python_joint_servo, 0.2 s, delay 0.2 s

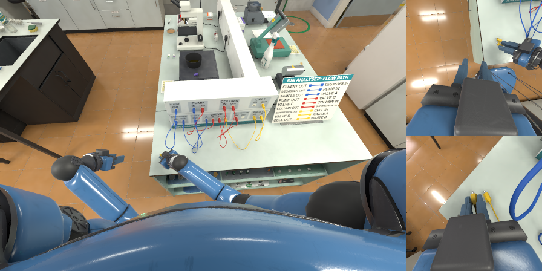R joints -49 7 79 0 -40 0, 446 199 853, 48 54 -69, 75 -66 0, 14. L joints 42 -8 135 27 -108 -47, 382 361 1026, 48 -15 -87, -30 -95 0, 30. Torso joints 760. Base. Camera 97 -5 1669, 50 -4 -87, -8 -100 0
right.servo_j([-0.848, 0.114, 1.386, -0.001, -0.697, 0.005])
right.gripper.move(0.014)
left.servo_j([0.738, -0.139, 2.348, 0.469, -1.886, -0.820])
left.gripper.move(0.030)
torso.move(0.760)
base.move(0.000, 0.000, 0.000)

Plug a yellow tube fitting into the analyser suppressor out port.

right.servo_j([-0.821, -0.046, 1.735, 0.021, -0.850, -0.026])
right.gripper.move(0.000)
left.servo_j([0.736, -0.139, 2.349, 0.468, -1.886, -0.819])
